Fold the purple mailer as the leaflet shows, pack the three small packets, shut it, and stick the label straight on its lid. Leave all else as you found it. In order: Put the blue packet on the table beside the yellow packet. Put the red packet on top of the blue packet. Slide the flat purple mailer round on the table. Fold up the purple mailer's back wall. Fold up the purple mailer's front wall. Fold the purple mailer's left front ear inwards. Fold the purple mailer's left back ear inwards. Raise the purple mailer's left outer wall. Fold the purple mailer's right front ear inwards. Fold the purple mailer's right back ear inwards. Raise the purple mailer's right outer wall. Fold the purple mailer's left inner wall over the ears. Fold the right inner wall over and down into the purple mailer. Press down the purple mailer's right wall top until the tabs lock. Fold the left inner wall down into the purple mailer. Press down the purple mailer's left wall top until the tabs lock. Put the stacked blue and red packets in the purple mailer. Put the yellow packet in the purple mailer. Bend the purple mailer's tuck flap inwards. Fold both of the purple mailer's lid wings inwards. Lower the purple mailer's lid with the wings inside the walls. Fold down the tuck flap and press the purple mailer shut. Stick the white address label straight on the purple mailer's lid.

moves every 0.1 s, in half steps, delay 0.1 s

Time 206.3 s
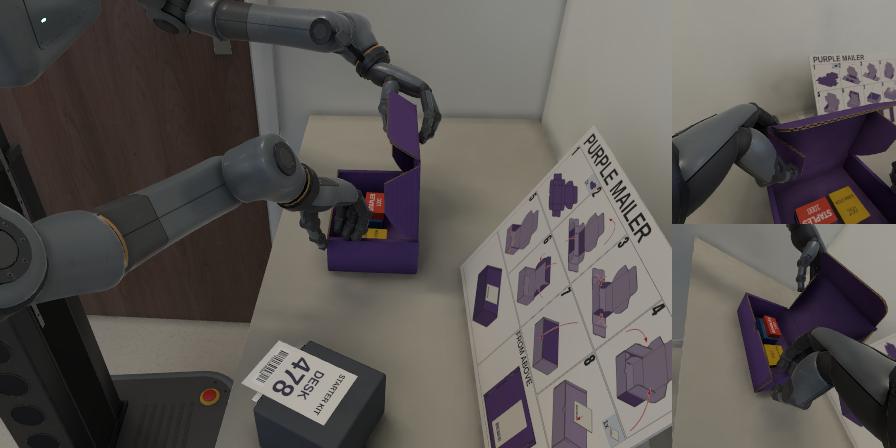C536 R496635423510599508572487568024t517526624i525567624m506566624r486568621e428571328 L530615468500579439402511514030t515478624i525432625m506432625r486432621e421577531

L503502497500500500500t502493499i500497499
Lt502491499i500504500m500503500r500503500
Rm500512504
Li500505499
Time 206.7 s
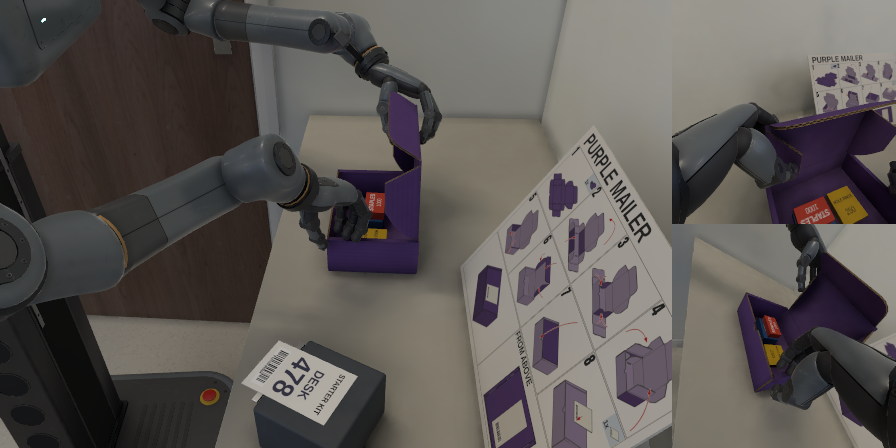C536 R496636423510599508572487568024t517526624i525567624m506567624r486568621e428571328 L529615467500579438402511514031t516476623i526429624m506428624r485432621e421577530

Rm500512504 Lt501494499i500505499m500502500r500501500
Lt501493499i500505499m500502500
Rm500513504 Lt501492498i500505499r500501500
Lt500494499
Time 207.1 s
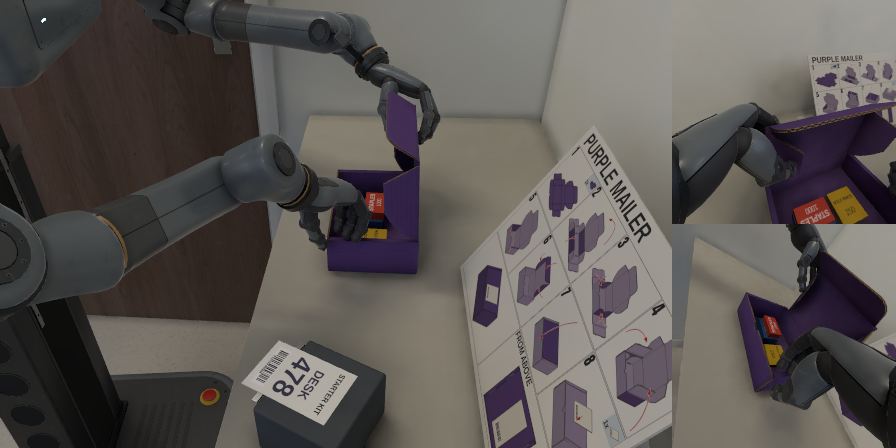C536 R496636423510599508572487568025t517526624i525567624m506567624r486568621e428571328 L529615467500579438402511514024t517473623i525432624m506432624r486434621e421577530

Lt500497500m500501500
hold
L503504503m500501500
Lt500496499i500504500m500501500
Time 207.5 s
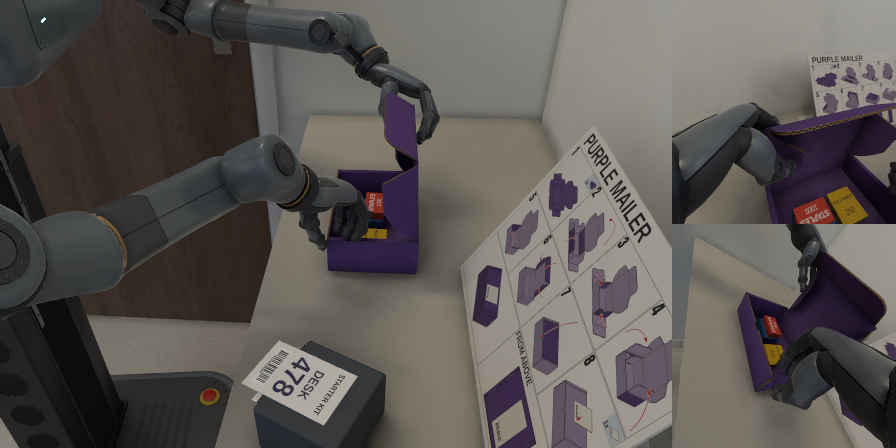C536 R496636423510599508572487568025t517526624i525567624m506567624r486568621e427571328 L529615467500579438402511514022t516471623i525433624m506433624r486435621e421577530

hold
Lm500501500
Rm500513505 Lt500496499i500504499m500502500
R501510497500502506500t500497500i500503500m500516504r500503500
R504484492507508508500t500494500i501506500m500520504r499506500 Lt500495499i500505499
R512454485514514510500t500495500m500520503e500474475 Lt501493499i500505499r500501500
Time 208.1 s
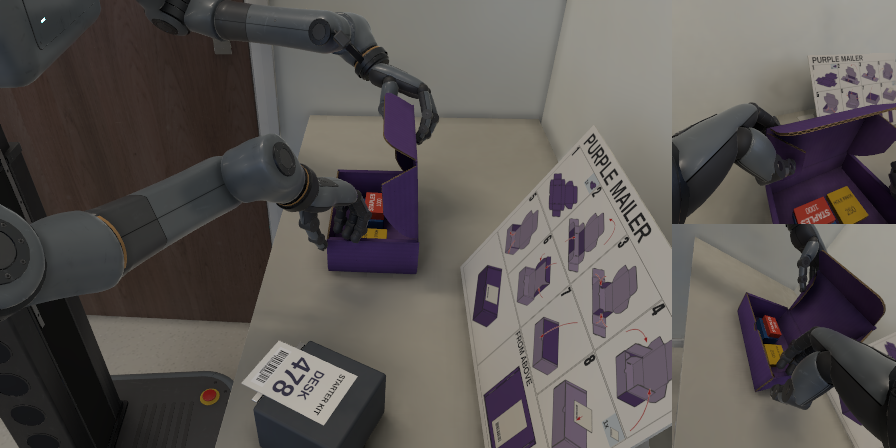C536 R496635423509599508573488567026t517526624i525568624m506569625r486568621e428571328 L529616467500579438402511514020t516471623i525434624m506435624r486435621e421577530

R524438464525524512500m500500499 Lt501492498i500506498m500502499
R532442445536534517500m500490497 Lt500497500i500503500m500500499
R538452436540538518500m500488497 Li500504500m500501500
R544460438540540518500m500492498
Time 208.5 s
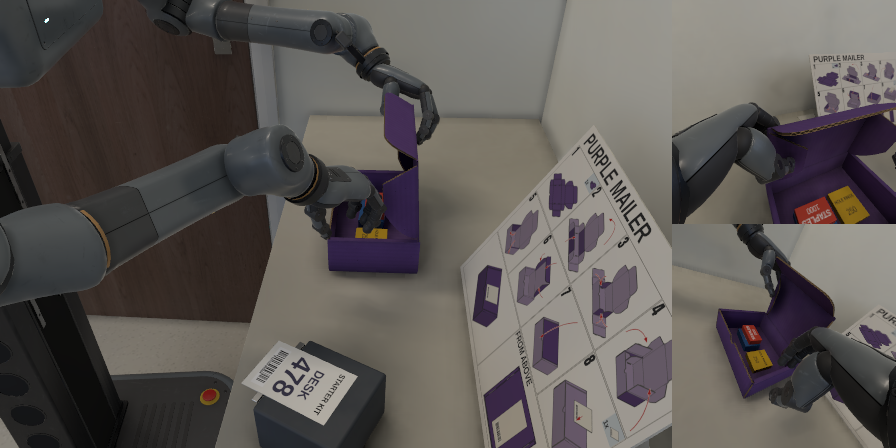C536 R501624416502597525585485551040t517521624i526573624m506581627r485574621e424565321 L530616468500579438402511513016t516468622i525436624m506436624r486436621e421577531

R558470453540540518500 Li500504499
R570480470537538517500 Li500503499m500501500
R575486483530530513500
R574486494522522509500 L500502500
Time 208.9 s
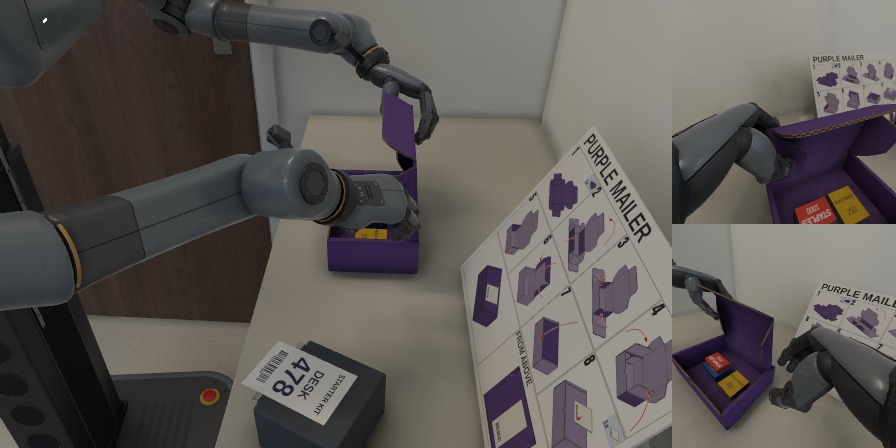C536 R513617406502585553597487519036t517521624i526573624m506573625r485574621e420564319 L530616467500579438402511513016t516469623i525437625m506436624r486436621e421577530

R568488513512512504500
R556490527 Lt500498500i500502500
R531494523 Lt500499500
Li500501500
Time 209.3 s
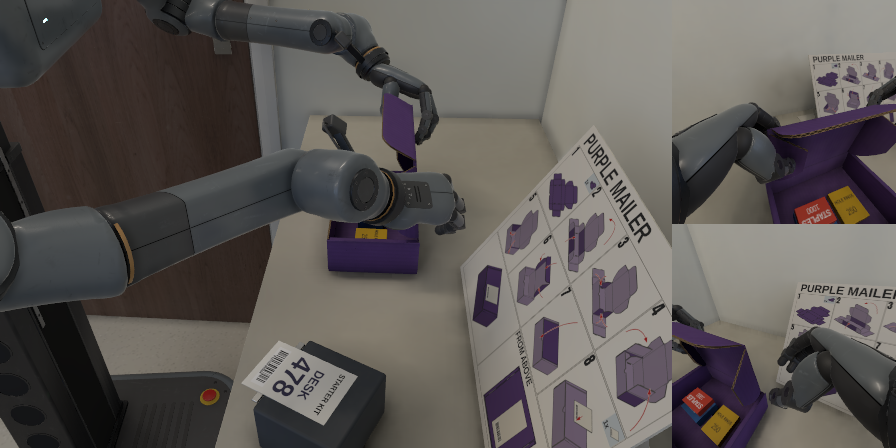C536 R528614408504578562599489508036t517521624i526573624m506573625r485574621e428567324 L530616467500579438402511513016t516469623i525437625m506437624r486436621e421577530

Lt501500500
hold
hold
hold
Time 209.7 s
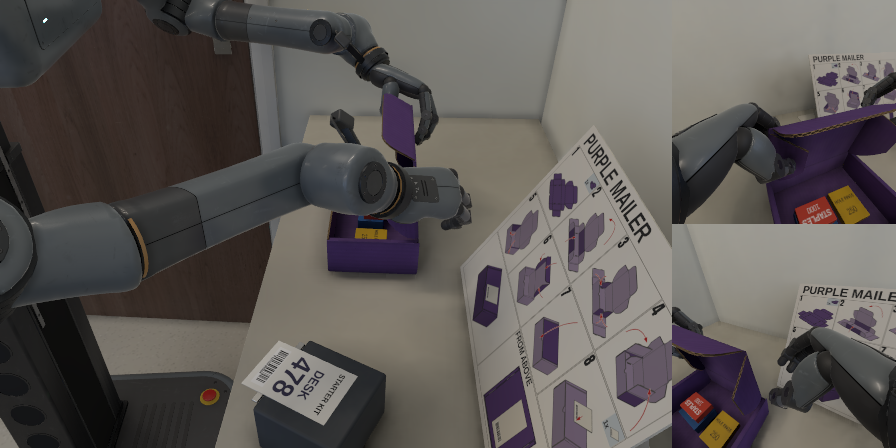C536 R529613410504579562599489507036t517521624i526573624m506573625r485574621e429567325 L530616468500579438402511514018t516471624i525436625m506436624r486436621e421577530

hold
R496500499 Li500501500
hold
hold
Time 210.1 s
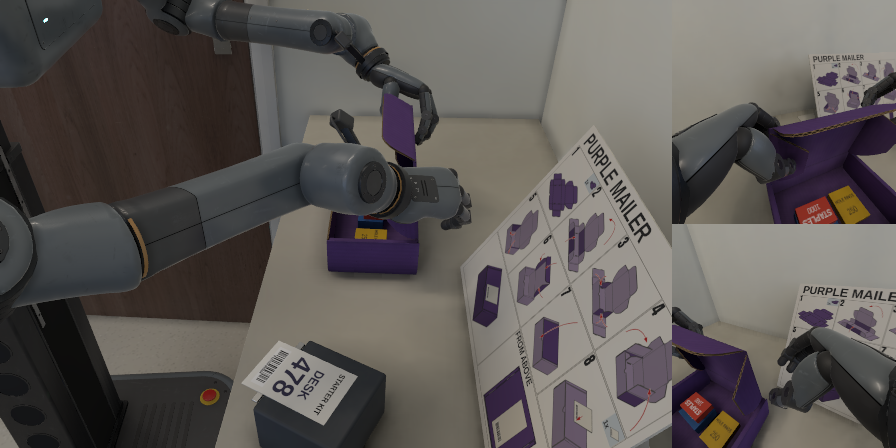C536 R528613410504579562599489507036t517521624i526573624m506573625r485574621e429567325 L530616468500579438402511514018t516471624i525436625m506437624r486436621e421577530

hold
hold
Le492522475
Le486540452
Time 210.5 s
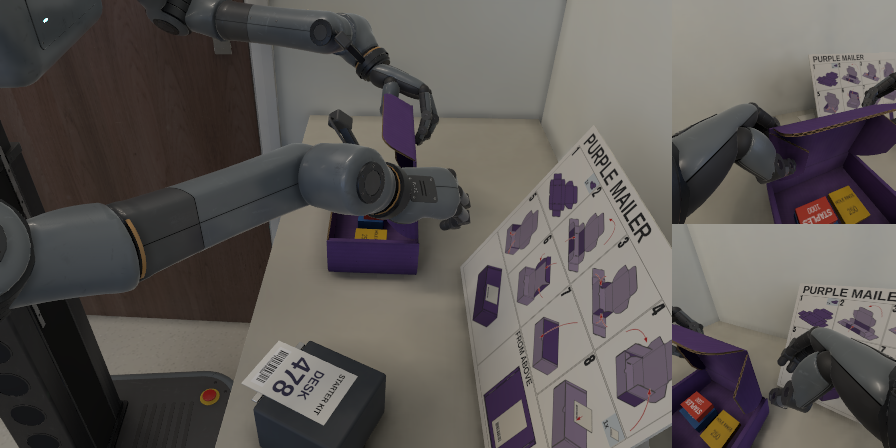C536 R528613410504579562599489507036t517521624i526573624m506573625r485574621e429567325 L530616468500579438402511514018t516471624i525436625m506436624r486436621e421577530

L502500499e487542443
Le488538441
Lm500500501e491534437
L500500500e494528439
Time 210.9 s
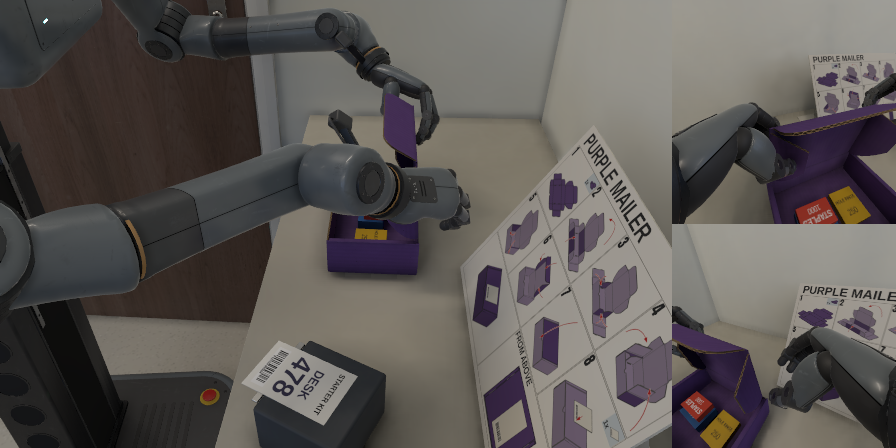C536 R528613409504579562599489507036t517521624i526573624m506573625r485574621e429568325 L530616467500579438402511514018t516471624i525436625m506436624r486436621e418585519

Le497516461
hold
R500500500
hold
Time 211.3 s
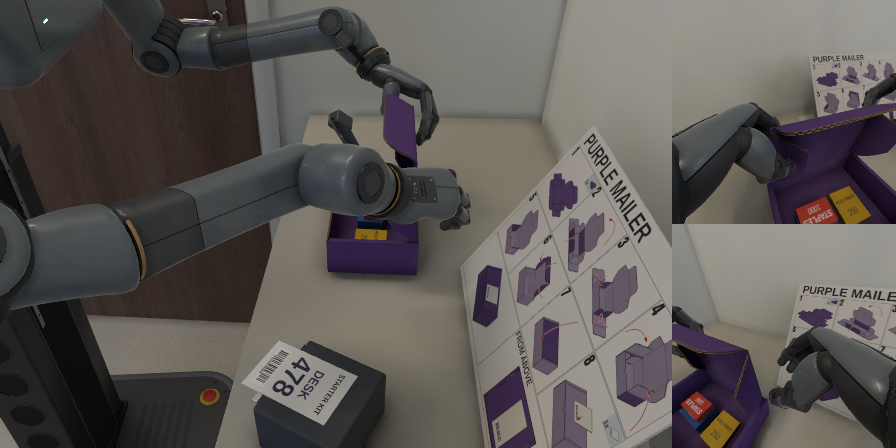C536 R528613409504579562599489507036t517521624i526573624m506573625r485574621e429567325 L530616467500579438402511514019t516471624i525436625m506436625r486436621e417589510

hold
Re497506503
Re485526518
Re473546532
Re470552542
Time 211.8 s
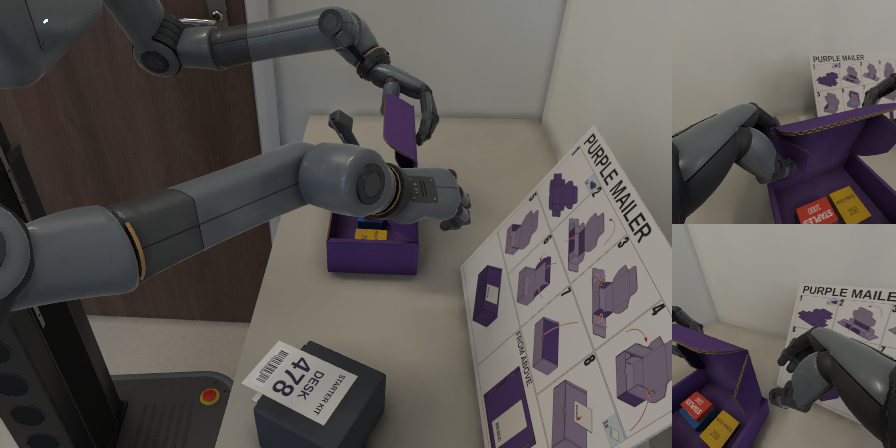C536 R528613409504579562599489507036t517521624i526573624m506573625r485574621e428570327 L530616467500579438402511514019t516471624i525436625m506436625r486436621e417589511

Re470554548
R500498500e471552556
Re471550565
Re473546570
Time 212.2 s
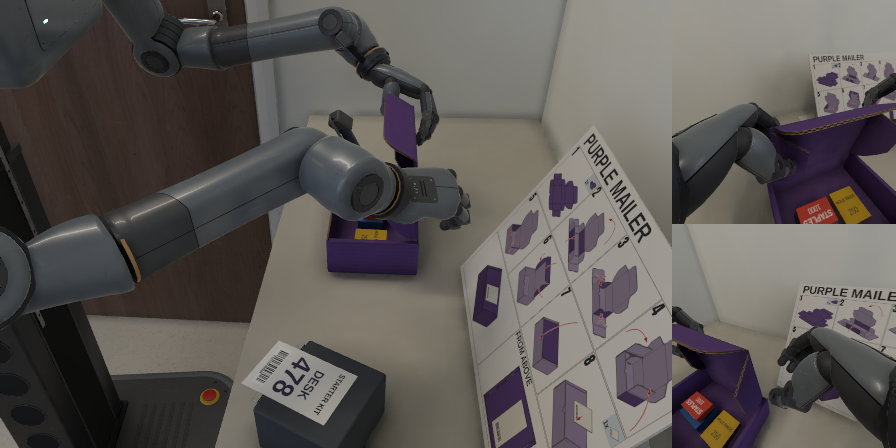C536 R528613409504579562599489507036t517521624i526573624m506573625r485574621e421581337 L530616467500579438402511514019t516471624i525436625m506436625r486436621e417589511

Re477540575
Re486526553
hold
hold
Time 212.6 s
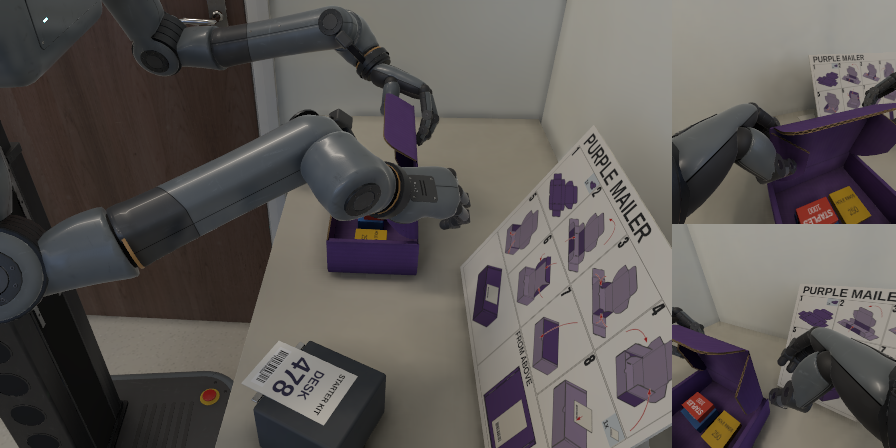C536 R528613410504579562599489507036t517521624i526573624m506573625r485574621e416590351 L530616467500579438402511514019t516471624i525436625m506436625r486436621e417589511

hold
hold
R490502533499504498500
R483504561501510496500
